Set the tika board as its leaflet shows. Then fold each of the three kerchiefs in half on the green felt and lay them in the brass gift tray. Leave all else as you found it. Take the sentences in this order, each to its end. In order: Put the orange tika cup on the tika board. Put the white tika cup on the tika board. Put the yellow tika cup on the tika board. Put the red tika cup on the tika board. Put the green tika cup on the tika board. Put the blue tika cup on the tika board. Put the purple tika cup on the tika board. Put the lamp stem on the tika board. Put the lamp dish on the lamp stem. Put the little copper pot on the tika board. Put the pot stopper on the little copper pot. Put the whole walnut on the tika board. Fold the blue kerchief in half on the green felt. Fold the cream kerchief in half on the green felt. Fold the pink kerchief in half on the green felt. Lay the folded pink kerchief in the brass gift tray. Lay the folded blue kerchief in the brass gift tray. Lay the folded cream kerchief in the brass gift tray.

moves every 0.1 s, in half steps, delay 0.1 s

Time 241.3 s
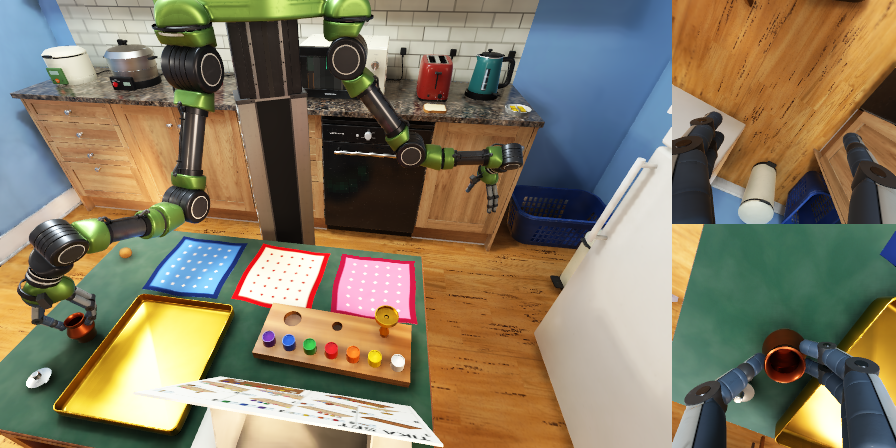C539 R344666370500600500590500543035t500473646i512525647m488526647e391640453 L648688523500600500470500595126t500575645i512426647m488426647e568631518

Rt500515495i500490497
Ri500489497m500488497
hold
hold
R500492500
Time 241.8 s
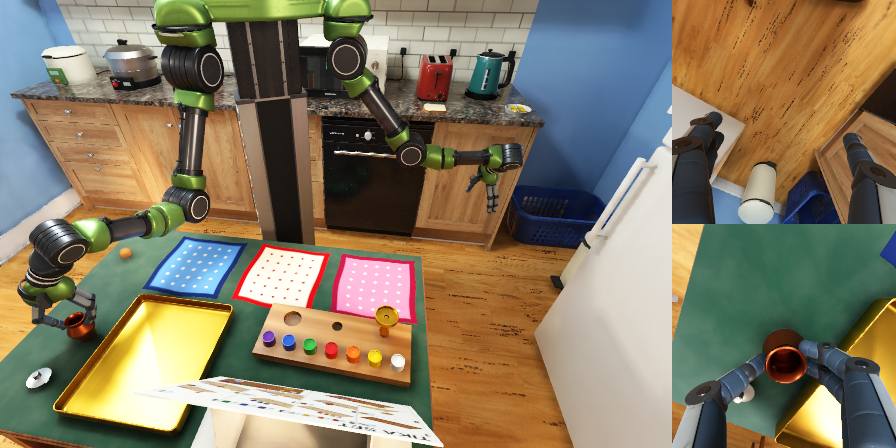C539 R344666370500600500590500543032t500476644i512524646m488525647e391640453 L648688523500600500470500595126t500575645i512426647m488426647e568631518

R500482500
R500470500
R499458503
R499452503
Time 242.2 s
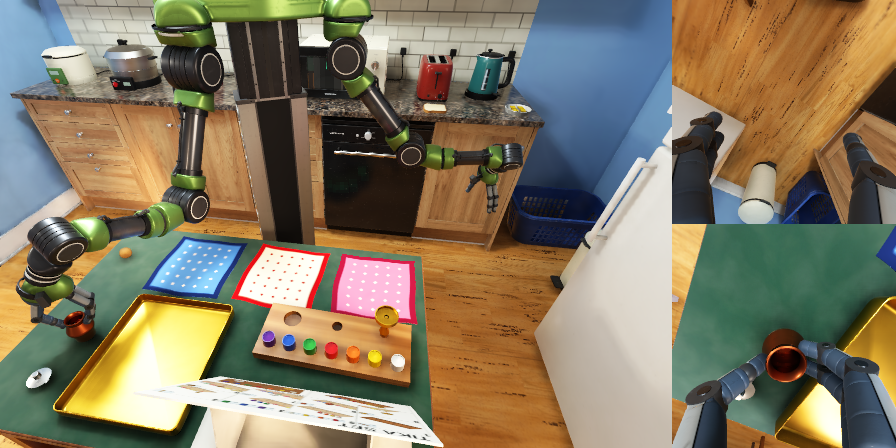C539 R345665370500600500590500543031t500476644i512524646m488524647e390640452 L648688523500600500470500595126t500575645i512426647m488426647e568631518

R501450504
R513454506499498498500
R529460509499494498500
R557468511500488500500
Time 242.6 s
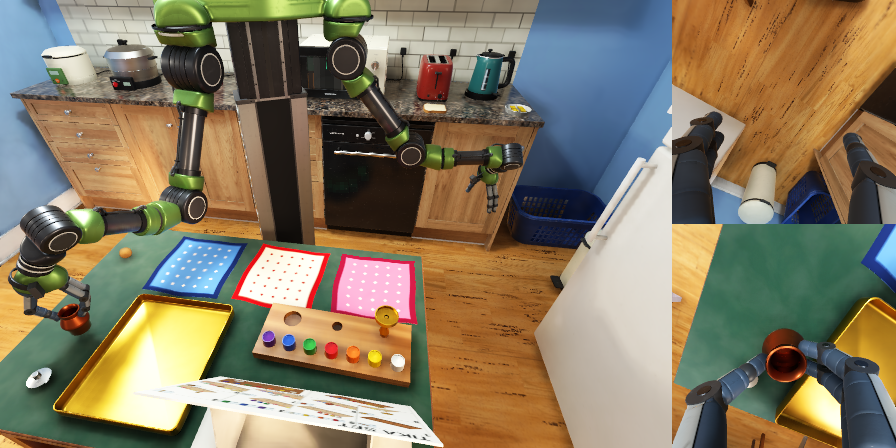C539 R345657371500600500590500543031t500476644i512524646m488524647e390638450 L648688523500600500470500595126t500575645i512426647m488426647e568631518

R585474516500484500500
R605480519500480500500
R616486521500476500500
R620490519500474500500
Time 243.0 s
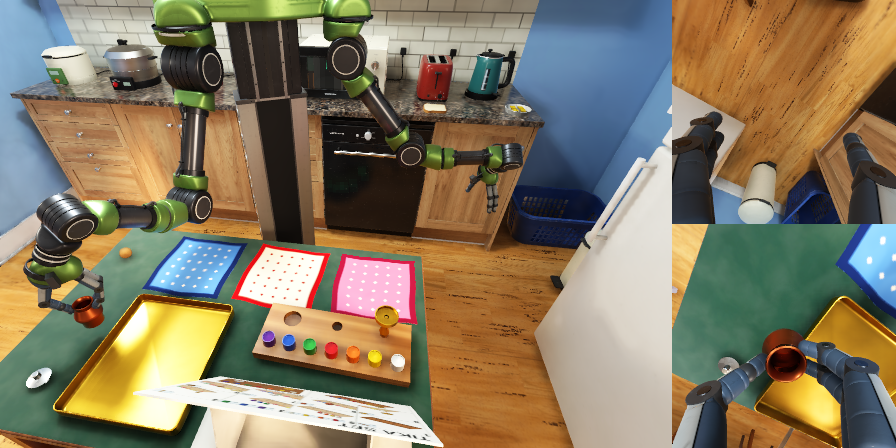C539 R357652372500600500587500550031t500476644i512524646m488524647e394640452 L648688523500600500470500595126t500575645i512426647m488426647e568631518

R622496519502472499500
R624498518501472497500
R628498517501470497500
R634498516499468498500
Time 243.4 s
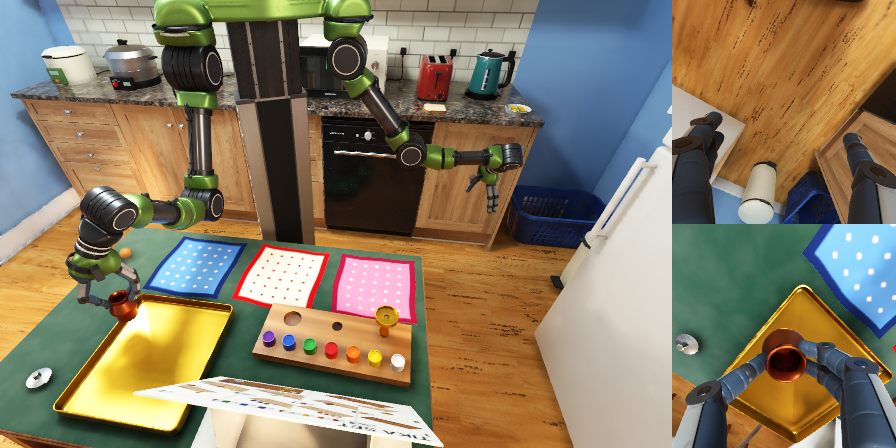C539 R374651375499600500580501560031t500476644i512524646m488524647e401643457 L648688523500600500470500595126t500575645i512426647m488426647e568631518

R637500518499466498500
R641500518499464498500
R640500516499464498500
R640500514502464499500
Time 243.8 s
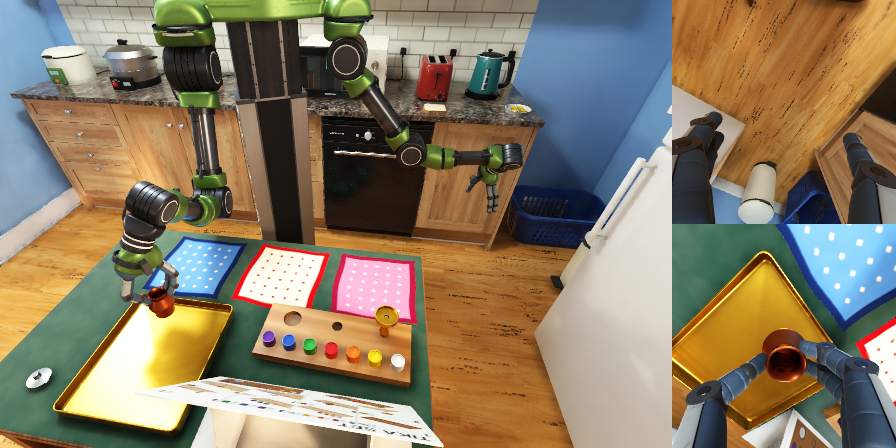C539 R398651378500600500566500575031t500476644i512524646m488524647e407645462 L648689523500600500470500595126t500575645i512426647m488426647e568631518

R636500511502466499500
R633500508501468497500
R628500506499470498500
R620500502499472498500
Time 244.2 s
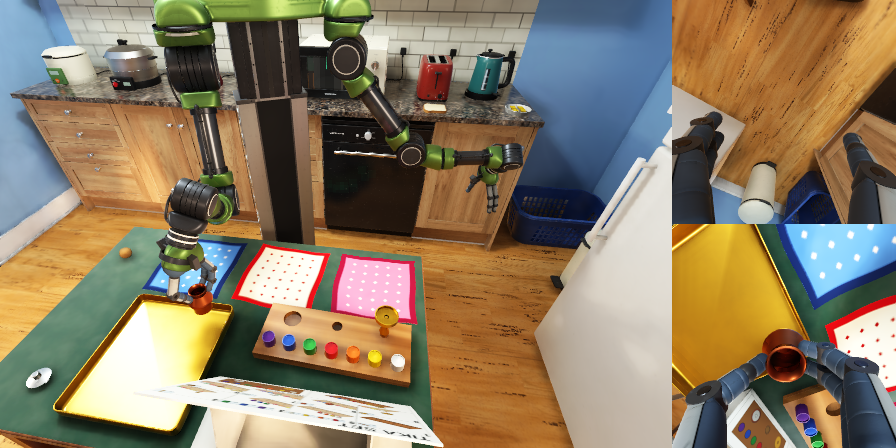C539 R421651379499600500550500586031t500476644i512524646m488524647e413645463 L649689523500600500470500595126t500575645i512426647m488426647e568631518

R613500501499474498500
R609500496499476498500
R611500493499478498500
R610500491499478498500m500488496
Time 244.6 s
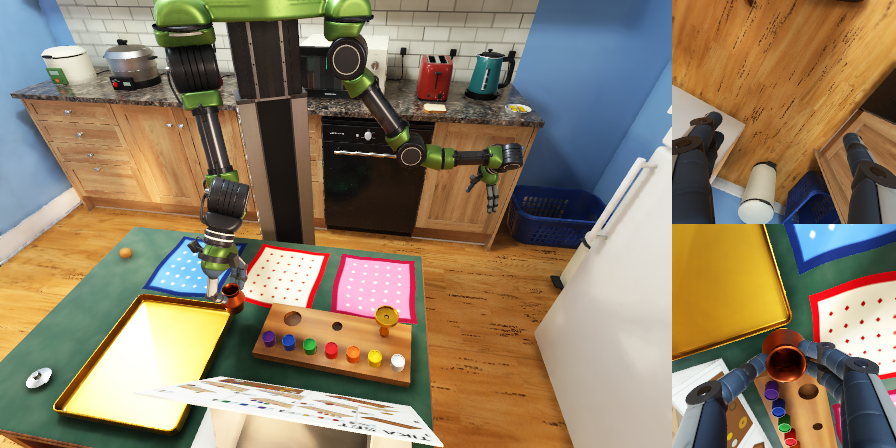C539 R440652379500600500537500593031t500476644i512524646m488524647e419644462 L648689523500600500470500595126t500575645i512426647m488426647e568631518

R609500489499480498500
R605502489499480498500
R598502489499482498500
R586504491500484500500
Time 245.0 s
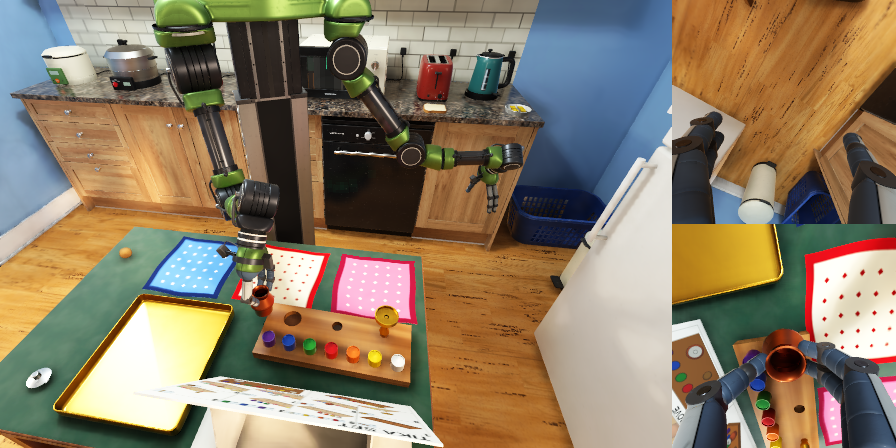C539 R458652377500600500526500597031t500476644i512524646m488524646e426642458 L649689523500600500470500595126t500575645i512426647m488426647e568631518

R572504493500488500500
R552506496500490500500
R533508496
R515514501
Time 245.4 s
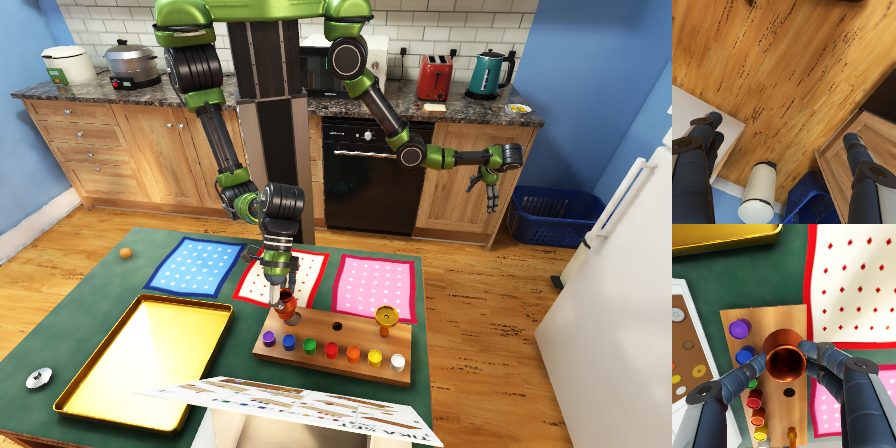C539 R470653376499600500518500598031t500476644i512524646m488524646e431639456 L649689523500600500470500595126t500575645i512426647m488426647e568631518

R504518500
R501518502499500498500
R498514501
R498508501
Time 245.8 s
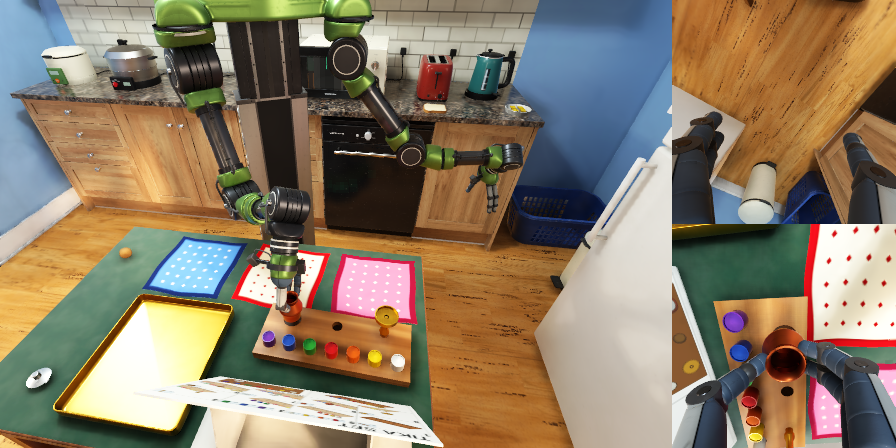C539 R473656376500600500517500599031t500476644i512524646m488524646e431639456 L648689523500600500470500595126t500575645i512426647m488426647e568631518

hold
hold
hold
hold
hold
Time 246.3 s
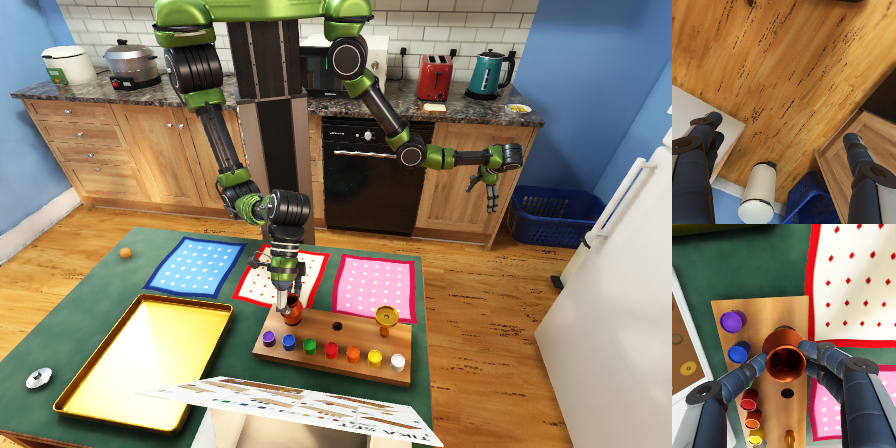C539 R473657376500600500517500599031t500476644i512524646m488524646e431639457 L648689523500600500470500595126t500575645i512426647m488426647e568631518

R496498501
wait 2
R496500501504500499500
R496502501506500500500
R496502500509500501500
R496504500507500502500
R497502499507500502500
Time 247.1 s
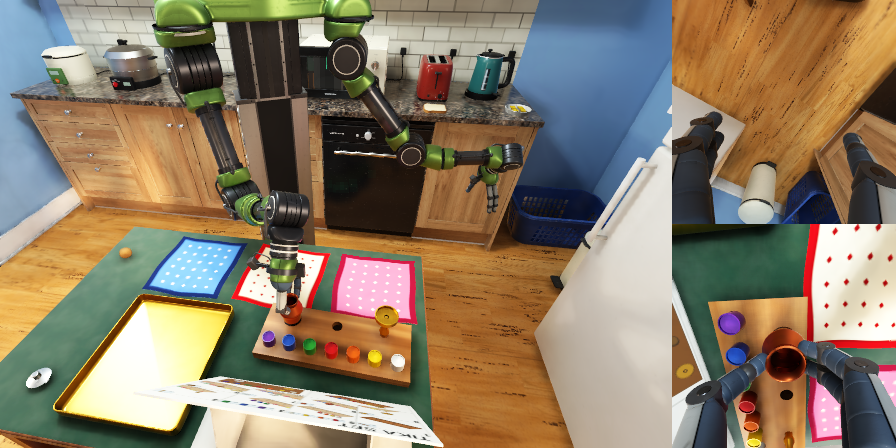C539 R473658376500600502517498599031t500476644i512524646m488524646e431639456 L648689523500600500470500595126t500575645i512426647m488426647e568631518

R498502501
R498500501
Rt500512497i500489497m500487496
hold
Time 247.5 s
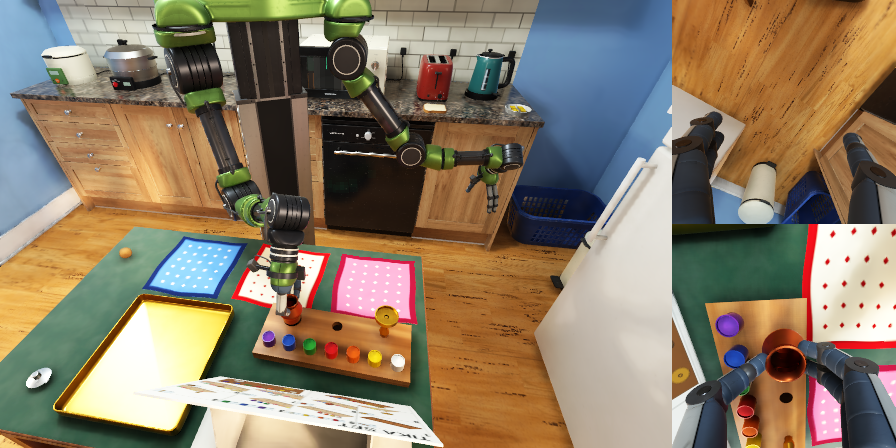C539 R472658375499600506517495598031t500476644i512524646m488524646e432638455 L649689523500600500470500595126t500575645i512426647m488426647e568631518

hold
R498500501
hold
R499502503
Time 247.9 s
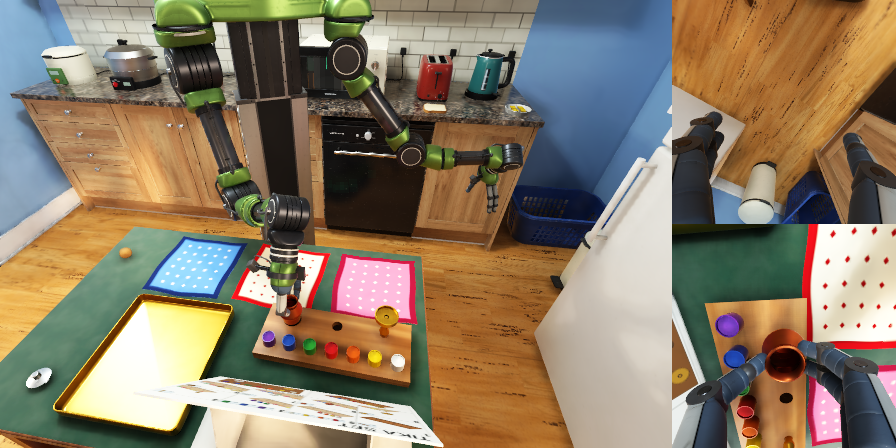C539 R472659375499600506517495598031t500476645i512523646m488524646e432638455 L648689523500600500470500595126t500575645i512426647m488426647e568631518

R499504503
R499506503
R498506501
R498506501
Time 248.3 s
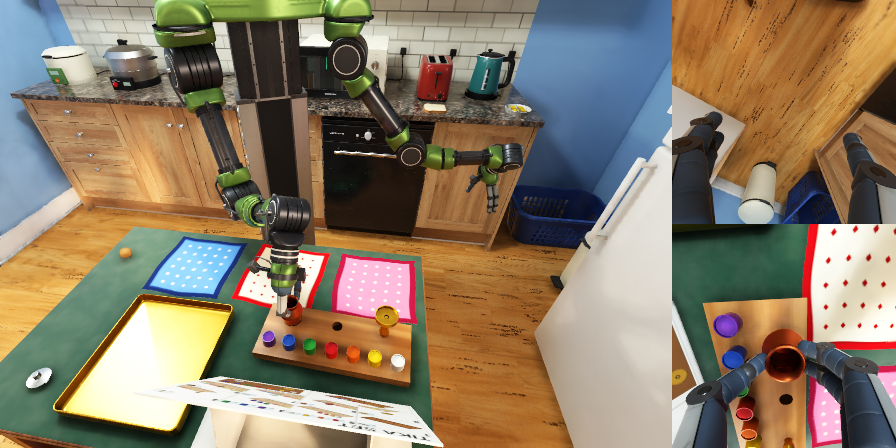C539 R472660376499600506517495598031t500476645i512523646m488524646e431639455 L648689523500600500470500595126t500575645i512426647m488426647e568631518

R498504501
hold
R498500501
hold
hold
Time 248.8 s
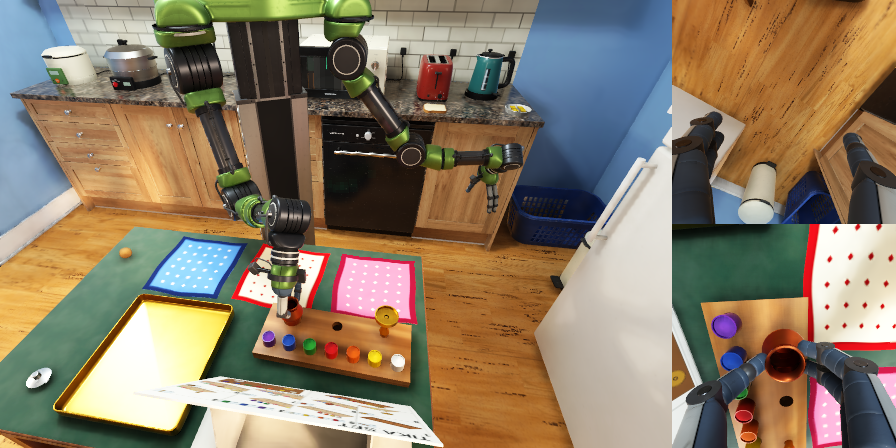C539 R473661375499600506517494598031t500476645i512523646m488524646e431639455 L648689523500600500470500595126t500575645i512426647m488426647e568631518

R496502501
R496504501
R496506501
R498506501
R498506501
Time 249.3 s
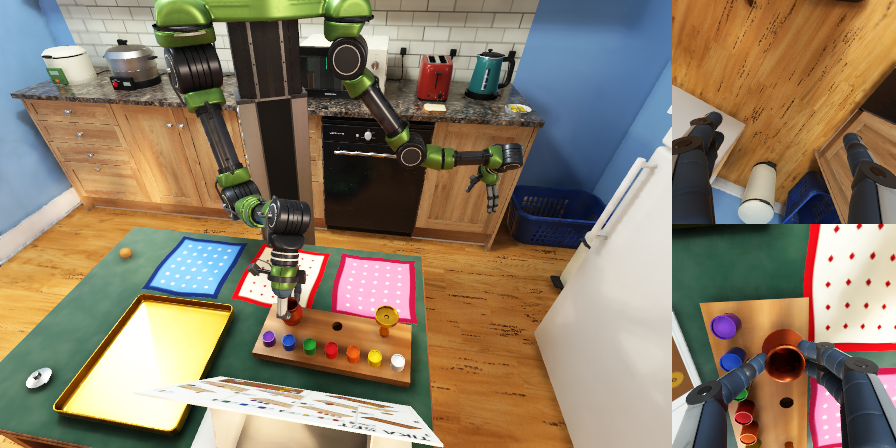C539 R472661375499600506517494598031t500476645i512523646m488524646e431639455 L649689523500600500470500595126t500575645i512426647m488426647e568631518

R499506503
R499506503
hold
hold
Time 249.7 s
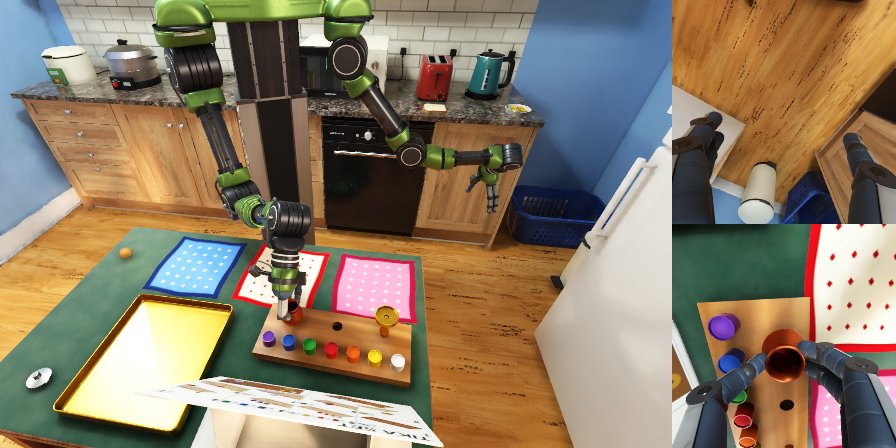C539 R473663375499600506517495598031t500476645i512523646m488524646e431639456 L648689523500600500470500595126t500575645i512426647m488426647e568631518

R496502501
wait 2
Rt500507498i500495498m500494498
R496498501t500499500i500499500m500499500
R496490501t500498500i500502500m500501500
R497480503t500497500i500503500m500503500
R499470503t500497500i500504500m500504500
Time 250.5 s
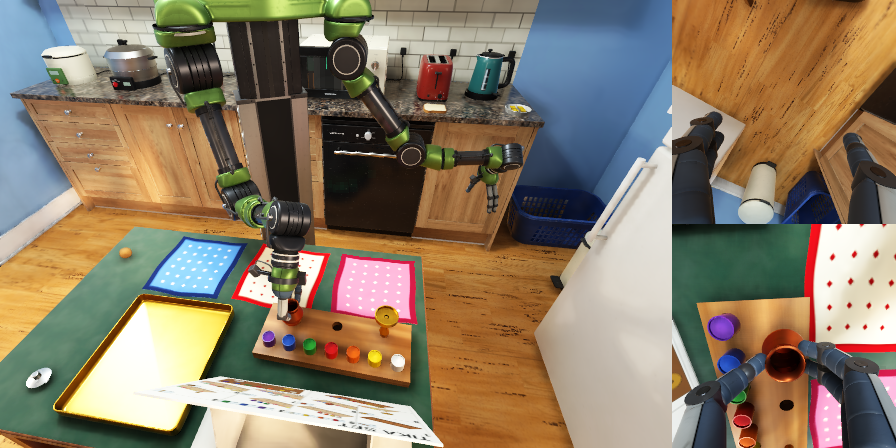C539 R473662375499600506517495598033t500474645i512524646m488525647e431639456 L649689523500600500470500595126t500575645i512426647m488426647e568631518

R499464503t500492500i500508500m500509500
R497462503t500487500i500513500m500512500
R494460502497502499500t500490500
R491458503493502498500
